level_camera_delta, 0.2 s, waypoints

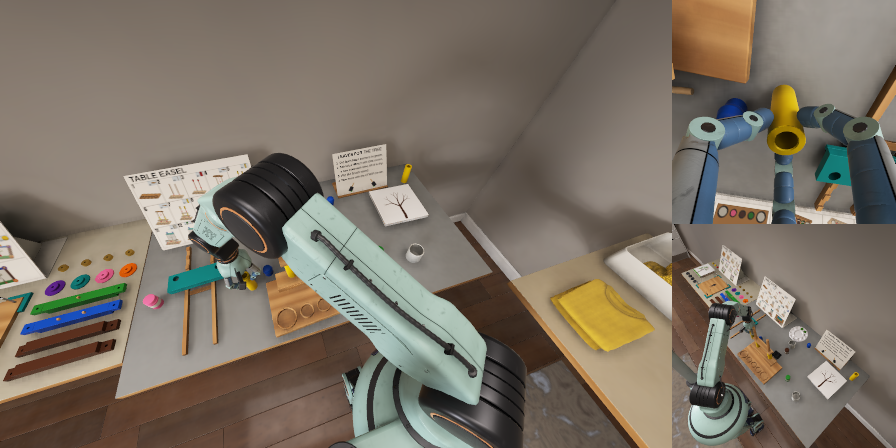R -299 699 312, 1 100 1, -100 1 -4, 26, tips 0 -19 146, 19 11 146, -19 11 146. Base. Head -17 53. Camera 1562, 0 79 61, 100 0 0

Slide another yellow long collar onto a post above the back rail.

R500488500500500500485t500508496i490494496m511494495 B500500500 E500500
